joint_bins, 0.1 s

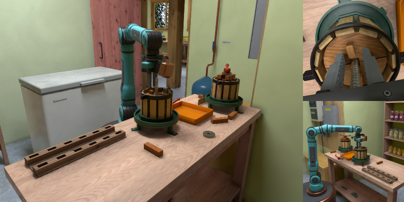R joints -22 -2 97 0 85 -28, 594 217 226, 0 -1 -100, -77 64 0, 28. Base. Camera 1661 273 500, -95 -5 -32, -6 100 0

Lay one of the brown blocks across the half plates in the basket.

121 126 128 128 131 141 102 128 128 128
